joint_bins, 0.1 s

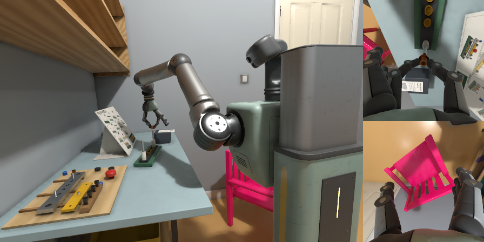R joints -18 141 18 97 -74 46 30, 485 -430 134, 0 0 -100, 0 100 0, 126, tips 0 -75 145, 23 74 147, 0 74 147, -23 74 147. L joints 142 2 141 71 66 64 100, 593 381 155, -2 -5 -100, 34 94 -5, 11, tips 0 15 145, 23 -86 141, 0 -14 146, -23 -87 141. Torso joints 445. Base. Camera -491 492 338, 95 -26 -15, -27 -96 -6

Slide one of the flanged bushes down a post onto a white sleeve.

128 128 128 128 128 128 128 255 128 128 128 128 128 128 128 128 128 128 128 128 128 125 125 131 127 125 127 0 128 128 128 128 128 128 128 128 128 128 128 128 128 128 128 128
